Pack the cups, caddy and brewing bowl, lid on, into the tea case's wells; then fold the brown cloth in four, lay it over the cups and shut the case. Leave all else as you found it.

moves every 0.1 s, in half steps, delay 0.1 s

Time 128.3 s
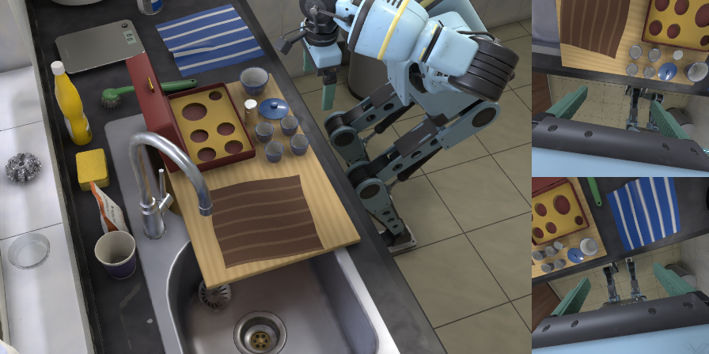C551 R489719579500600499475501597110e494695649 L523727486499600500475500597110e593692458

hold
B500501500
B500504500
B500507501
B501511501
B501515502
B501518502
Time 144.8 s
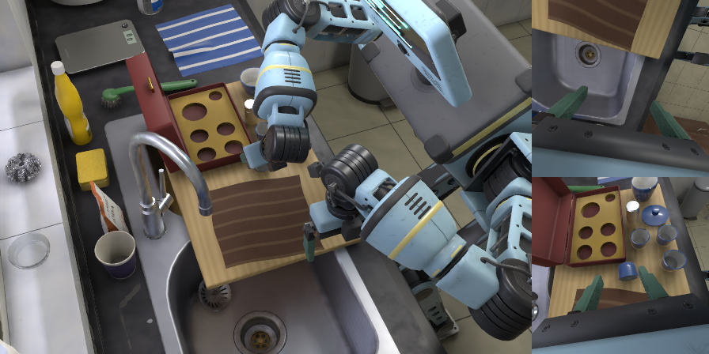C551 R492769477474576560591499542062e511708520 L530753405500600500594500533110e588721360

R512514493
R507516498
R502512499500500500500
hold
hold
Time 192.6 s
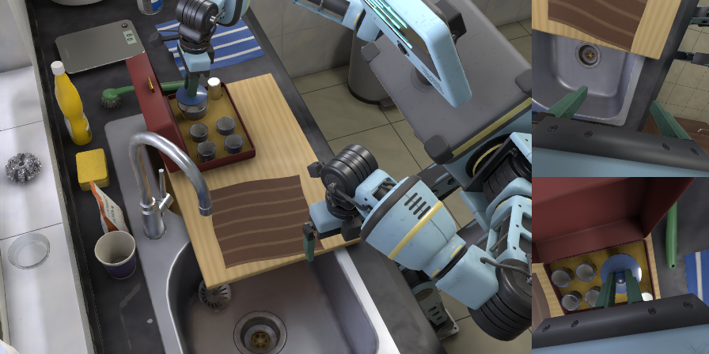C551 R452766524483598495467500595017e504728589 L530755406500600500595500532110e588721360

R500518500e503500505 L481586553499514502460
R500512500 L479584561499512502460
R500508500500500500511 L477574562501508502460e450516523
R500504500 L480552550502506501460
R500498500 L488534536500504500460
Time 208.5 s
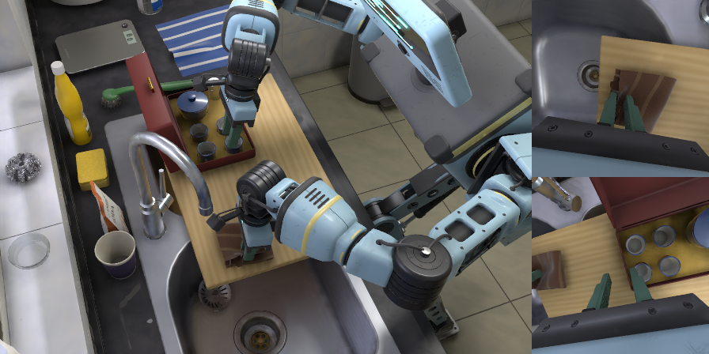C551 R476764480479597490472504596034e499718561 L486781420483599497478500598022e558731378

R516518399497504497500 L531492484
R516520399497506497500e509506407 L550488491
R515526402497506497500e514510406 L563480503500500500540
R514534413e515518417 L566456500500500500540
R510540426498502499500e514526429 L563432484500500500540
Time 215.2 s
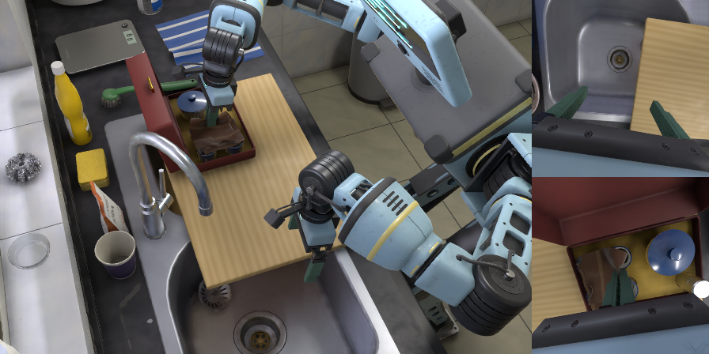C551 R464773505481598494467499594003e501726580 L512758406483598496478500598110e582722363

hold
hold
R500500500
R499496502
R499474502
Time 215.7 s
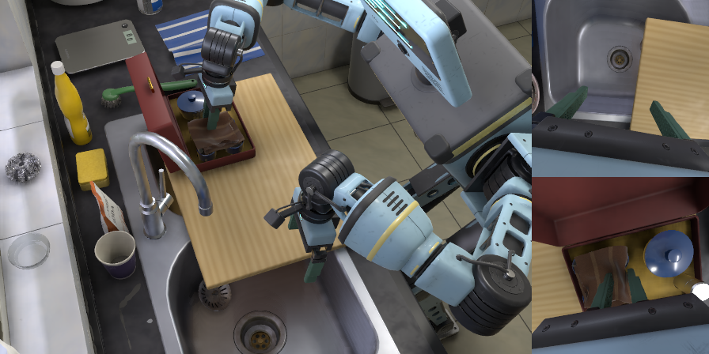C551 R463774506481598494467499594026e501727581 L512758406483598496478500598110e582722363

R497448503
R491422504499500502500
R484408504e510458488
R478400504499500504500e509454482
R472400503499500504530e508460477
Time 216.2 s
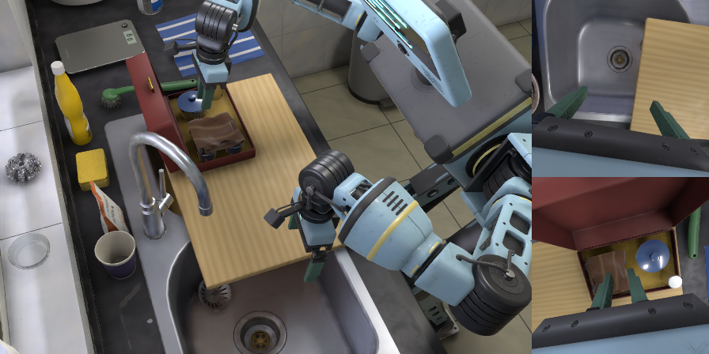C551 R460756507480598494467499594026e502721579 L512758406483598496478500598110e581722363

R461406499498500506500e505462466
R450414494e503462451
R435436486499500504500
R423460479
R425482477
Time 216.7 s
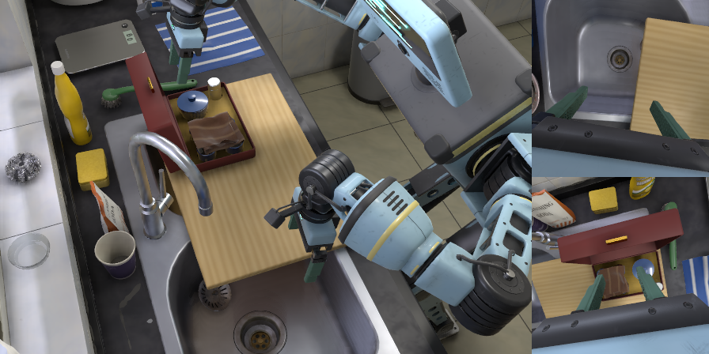C551 R447734506476597492467500594056e503711568 L513758406483598496478500598110e581722363

R437494480500500500500
R461500489
hold
hold
hold
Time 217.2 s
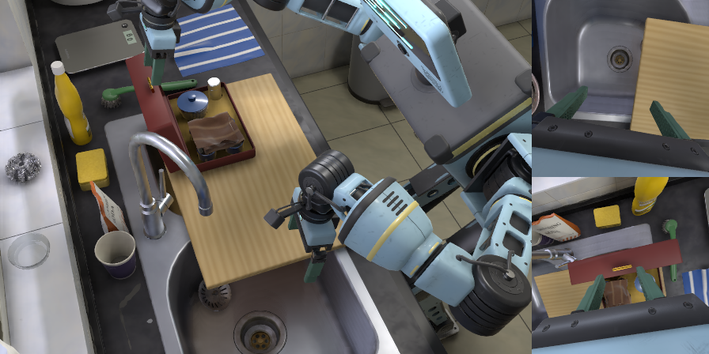C551 R436732502477597492467500594056e502710553 L512758406483598496478500598110e581722363

L500500500
hold
hold
R494518498
R488536499
R486540498
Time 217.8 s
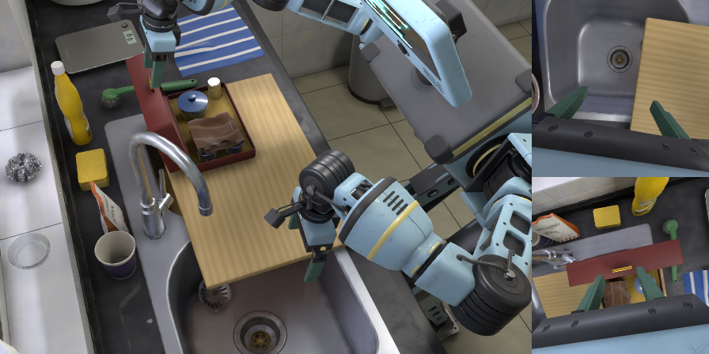C551 R435735502476597492467499594056e502711553 L513758406483598496478500598110e581722363

R492532500
R496522499
R498512499
hold
hold
R500506500500498500478
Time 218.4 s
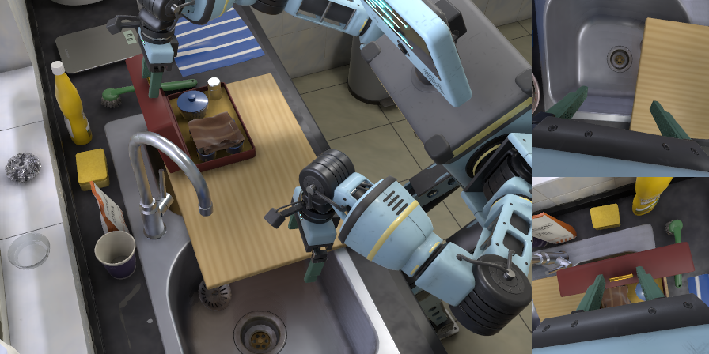C551 R433741502476597492467500594055e500714555 L513758406483598496478500598110e582722363

hold
hold
hold
hold
hold
R504504499501500498492
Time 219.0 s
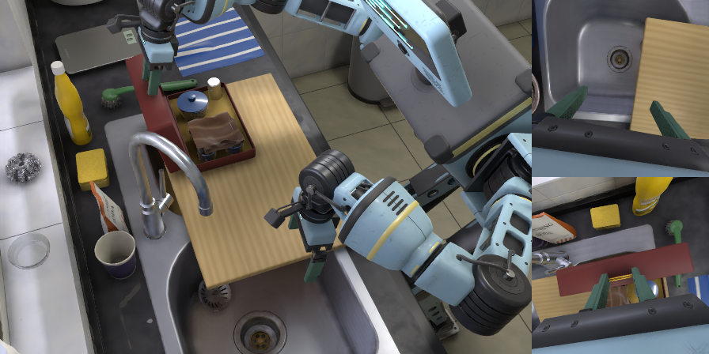C551 R433741502476597492467500594040e500714555 L513758406483598496478500598110e581722363

R525500507
R550496516502500501500
R572500524
R584504527499498502500e517498588
R589516531499498504500
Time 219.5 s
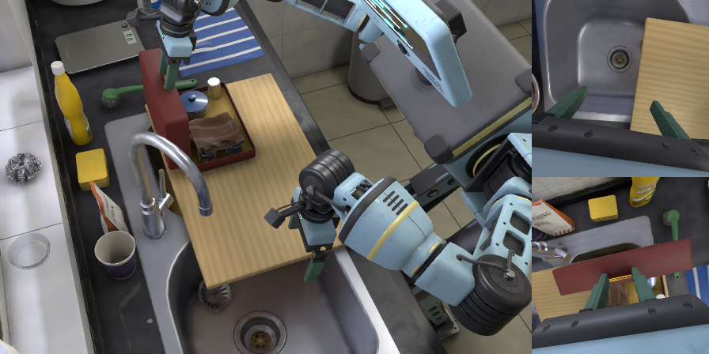C551 R444740506474596491467500594040e501714566 L513758406483598496478500598110e581722363

R591526532498500506500
R585538530498500508500
R579548528500500508500
R574558527500500508500
R568568523500500508504e520526553
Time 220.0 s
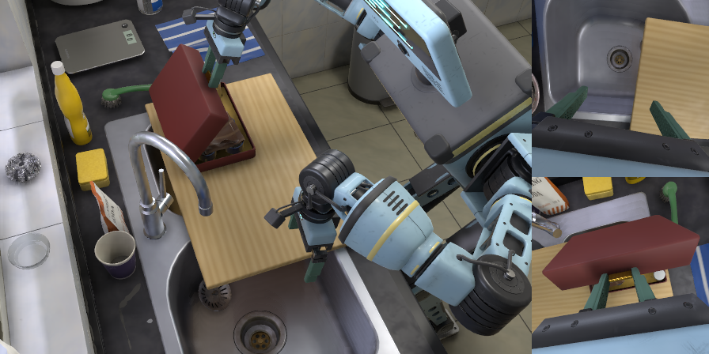C551 R467748514464593487467500594040e507718589 L513758406483598496478500598110e582722363

R561580521501500504492e519526545
R549584518502500501500
R534578514
R521566508
R511550505
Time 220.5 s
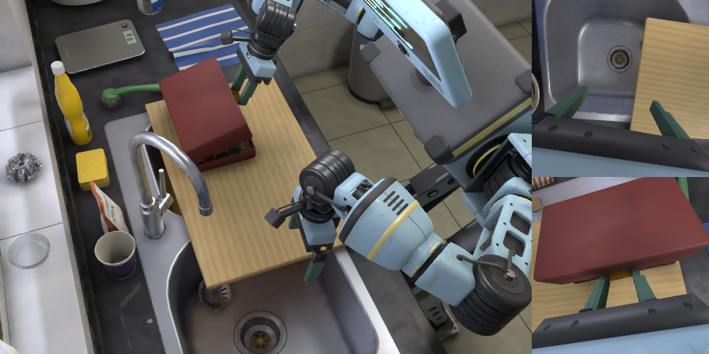C551 R481767518460591486467500594040e512726602 L513758406483598496478500598110e582722363

R505536504
R502526501
R500518500
R498512499
R498512499
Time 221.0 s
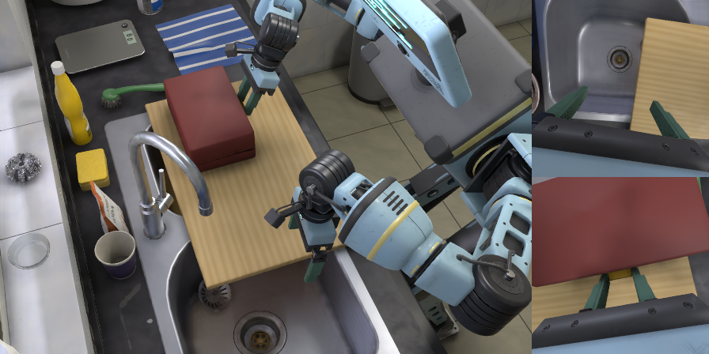C551 R483774519461591486467500594040e512730603 L513758406483598496478500598110e581722363

R498510499
R498506499500500500500
R498508499
R498510499
R498512501
R498514501
hold
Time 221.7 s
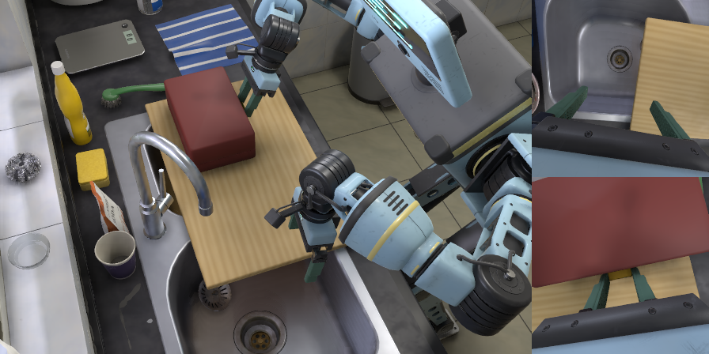C551 R483775519460591486467500594040e512730603 L513758406483598496478500598110e581722363

R498514499502500499514
hold
hold
hold
R500498500
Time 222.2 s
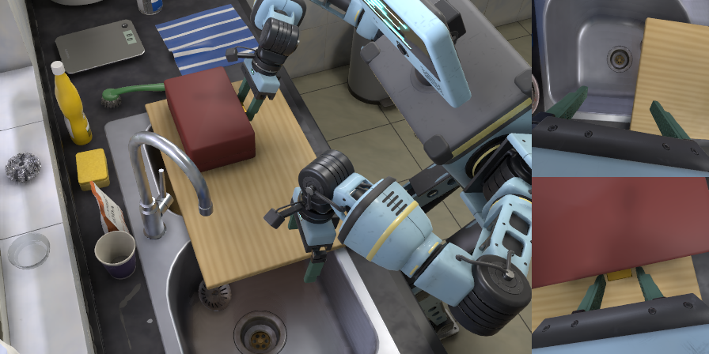C551 R483777519460591487467499594054e512731603 L512758406483598496478500598110e581722363

R513486506
R528470512500500500540e513484512
R539446517502500492540e517470513
R541426524504500485540
R535416524506500479535e508478502
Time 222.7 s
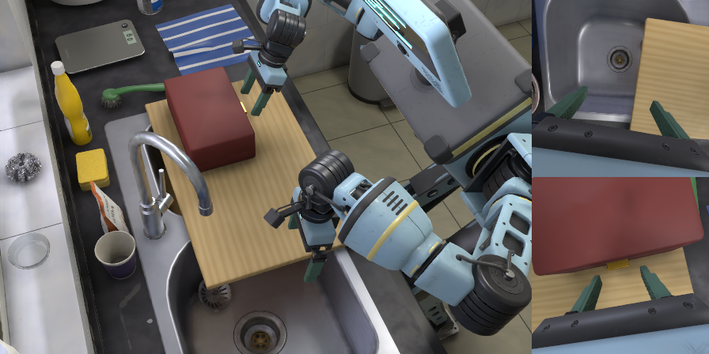C551 R488771521462592488467499594075e514728605 L512758406483598496478500598110e581722363

R530414525509500475500e497480487
R523426521508500477500e499476489
R517444515507500483500
R510470507
R503490503
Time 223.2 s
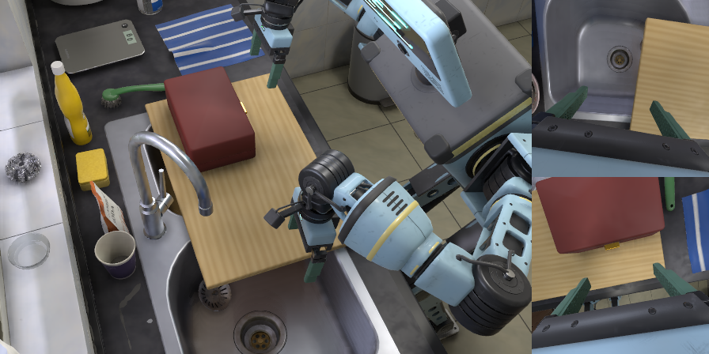C551 R495751527479598493467499594110e515721603 L512758406483598496478500598110e581722363

hold
R500500500
hold
hold
hold
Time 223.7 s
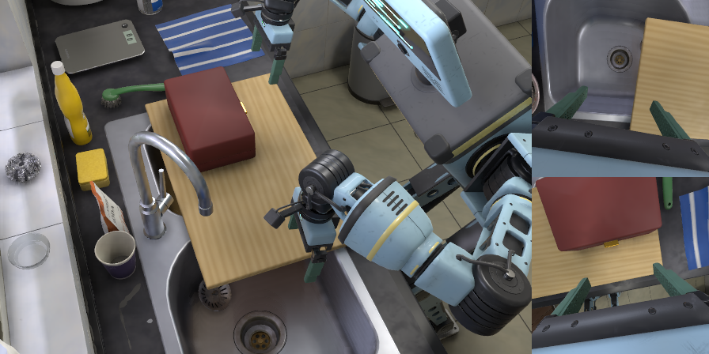C551 R496750527480598494467499594110e515721603 L512758406483598496478500598110e582722363

hold
hold
hold
hold
hold
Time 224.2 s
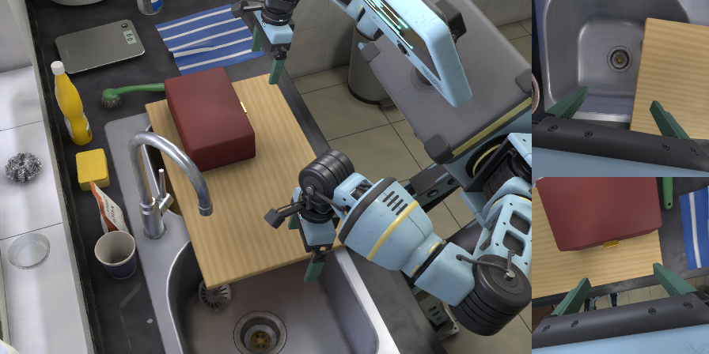C551 R496750527480598494467499594110e515721603 L512758406483598496478500598110e582722363

done
